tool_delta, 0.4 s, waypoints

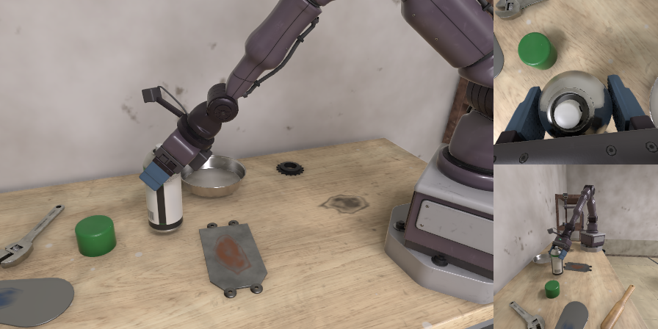R -148 342 630, -63 76 14, 22 0 98, 68. Camera 478, 1 46 89, 100 -3 0

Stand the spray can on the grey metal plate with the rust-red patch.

R437475446503500497496
